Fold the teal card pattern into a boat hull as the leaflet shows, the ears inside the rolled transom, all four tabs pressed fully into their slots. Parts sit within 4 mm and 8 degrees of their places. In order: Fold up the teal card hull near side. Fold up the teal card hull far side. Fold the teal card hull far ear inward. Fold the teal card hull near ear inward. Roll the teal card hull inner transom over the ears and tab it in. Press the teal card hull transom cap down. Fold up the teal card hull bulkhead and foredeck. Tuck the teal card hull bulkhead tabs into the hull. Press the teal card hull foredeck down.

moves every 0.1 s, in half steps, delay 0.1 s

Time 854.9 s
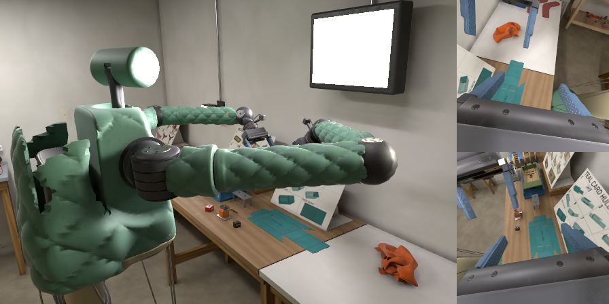C516 R567614622458564564584500554110e583571459 L538614625539571441416500445110e400579707

B509527489
B509524490
B507520492
B506516494
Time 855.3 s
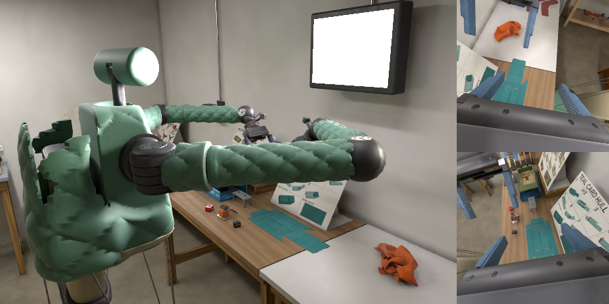C516 R568614627460564566585500552110e579571463 L539614632537571440415500448110e403579715

B505512495
R500496494 B503509496
hold
hold
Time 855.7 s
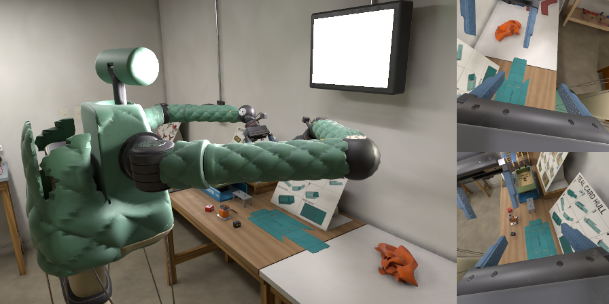C516 R568614630461564566586500551110e577571466 L539614635536571439414500449110e405579721

hold
hold
hold
hold
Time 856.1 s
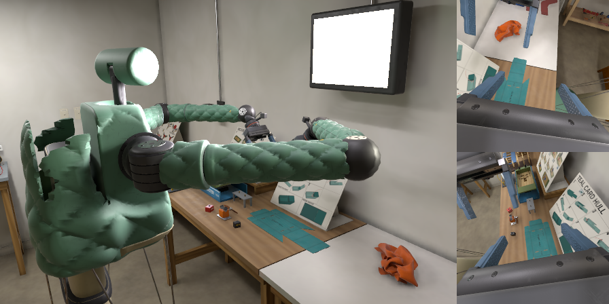C516 R568614629461564566586500551110e577571467 L539614634536571439414500449110e404579722

R499540499500500500487 L499540499500500500484
R497582497500500500474 L497582497500500500469
R497600497 L497598497
R497596497500500500487e501554521 L497596497500500500476e514544494
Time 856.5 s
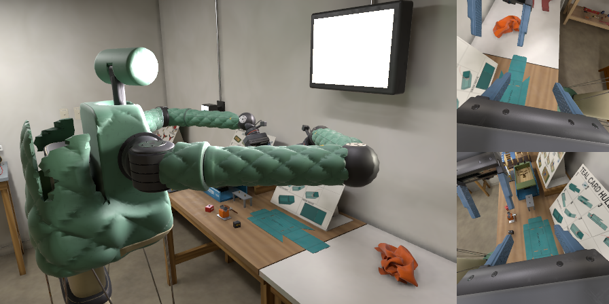C516 R568629630461564566586500551084e577579467 L539629635536571439414500449079e404585721

R497598497e500554520 L496598496e514542494
R497594497501500499488e499558521 L496596496501500499485e514544494
R496596496 L496596496e517550491
R496598496500500500487 L497596497500498500484e518550490
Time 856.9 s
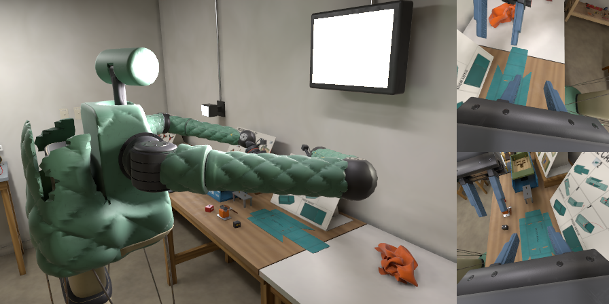C516 R568647630461564566586500551059e577586469 L539648634536571439414500449047e404591721

R497598497 L499598499e516552490
R499596499500500500487 L497598500500500500484e517552489
R496598499 L497598497e518552487
R497598497499500499487 L497596497500500500485e520552486
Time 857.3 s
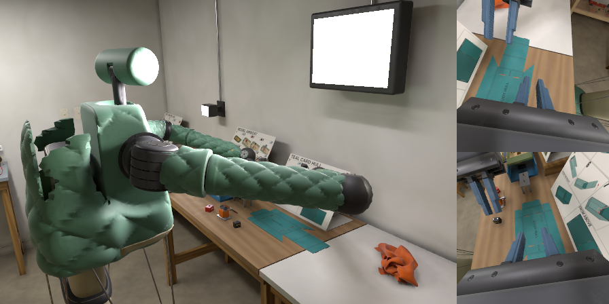C516 R567670630460564566586500551033e576598471 L538670635536571439414500449015e405601719

R497596497 L496596496e521552484
R496592499 L496592499
R496556499 L497554497
L499516496
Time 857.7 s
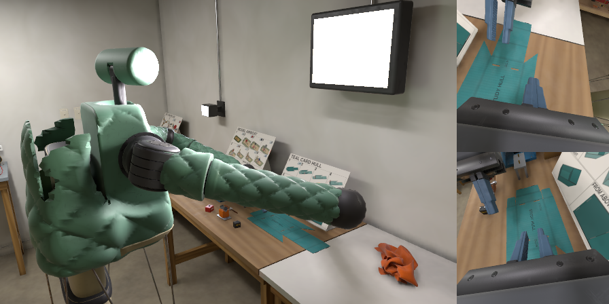C516 R567690630460564565586500552020e574610475 L538690635536570439414499449000e407611717

hold
L497496497
hold
hold
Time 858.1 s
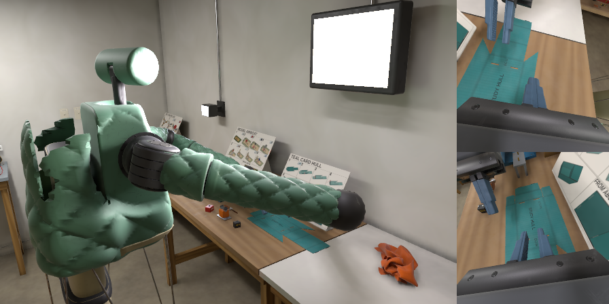C516 R567691630461565565586500551020e574611475 L538691634536570439414500449000e407612716

R501498499
R501498499
hold
hold
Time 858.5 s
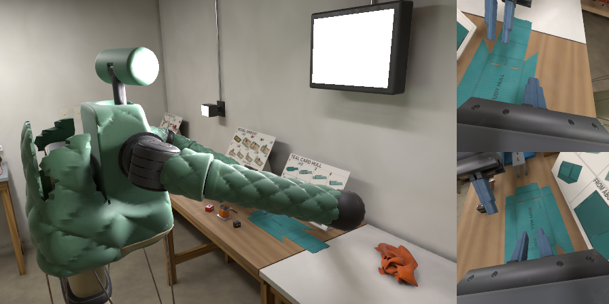C516 R567691630461565565586500551020e574612475 L538691635536571439414499449000e408612716

R486538511491500494488 L500512483508498503500
R475578526484500490480 L501530467513498507500
R473586530484498490500 L503536463514500508500
R483570520489500492500 L503536466516500510500
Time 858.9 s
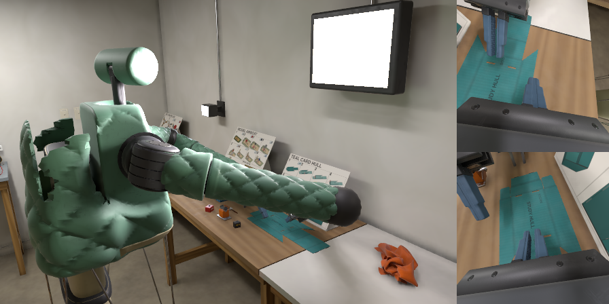C516 R564704634464572559585500552000e574613486 L538696630533576444414500448000e414611715

R489544509494500494500 L501534462516500510500
R494520500 L501532459517500508500
R497510494 L501532462517500508500e564502479
L501534465514498508500e562504477
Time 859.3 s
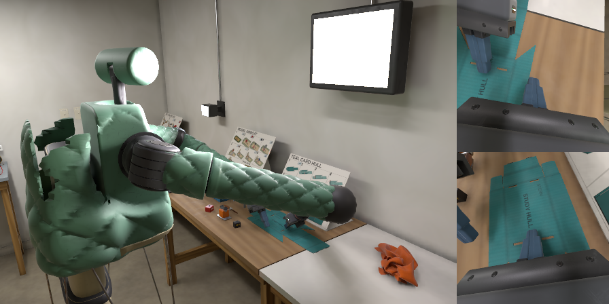C516 R563709636465574558585499552000e573614489 L539703623529583453414500448000e423611713

L501532479509498506500
L501528493
L506516506
L511502508
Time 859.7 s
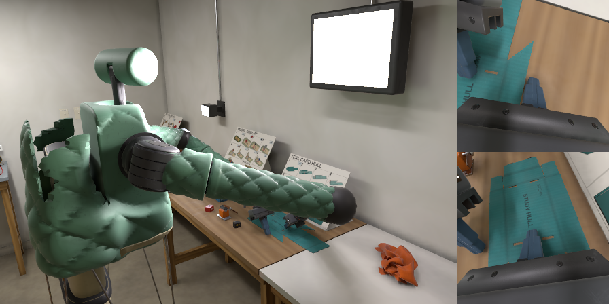C516 R563709636465573558585499552000e573614490 L539710619526587457415500448000e430612710

L511494506
L508488503
L506480500
L507476501
